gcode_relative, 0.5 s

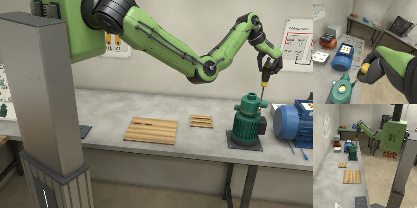R 605 -496 382, 20 5 -98, 24 -97 0, 26, tips 16 24 124, 23 65 125, 5 65 126, -10 44 56. Base. Camera -530 -760 767, 72 52 -46, 60 -80 2

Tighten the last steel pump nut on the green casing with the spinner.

G91 G1 X1.6 Y0.0 Z-0.7 A-1.2 B7.6 C9.2 S33.8
M100 (thumb) 0.0 -21.4 4.4
M100 (index) 1.6 12.2 2.7
M100 (middle) 0.0 13.7 3.8
